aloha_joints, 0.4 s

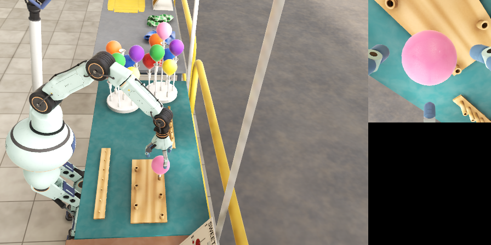R joints 31 38 85 6 50 -130, 473 -294 173, 0 0 -100, -10 99 0, 110, tips 0 -63 147, 54 31 147, -54 31 147. Torso joints 271. Base. Camera 161 -1459 1435, 25 72 -65, 96 -26 8
[0.543, 0.658, 1.485, 0.099, 0.880, -2.277, 0.77, 0.000, -0.063, 0.147, 0.054, 0.031, 0.147, -0.054, 0.031, 0.147, 0.271, 0.000, 0.000, 0.000]

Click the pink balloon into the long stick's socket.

[0.532, 0.787, 1.499, 0.107, 0.729, -2.282, 0.69, 0.000, -0.056, 0.147, 0.050, 0.029, 0.147, -0.050, 0.029, 0.147, 0.271, 0.000, 0.000, 0.000]
